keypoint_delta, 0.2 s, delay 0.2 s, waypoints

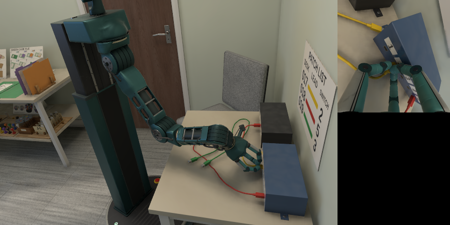R 247 695 716, 71 69 -13, 17 -35 -92, 3, tips 0 -14 150, -1 -1 143, -12 7 150. Base. Camera 744, -7 50 86, 99 14 0

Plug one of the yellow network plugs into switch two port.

R497500502501499494499502502t500513493i498499499m518489488 B500500500
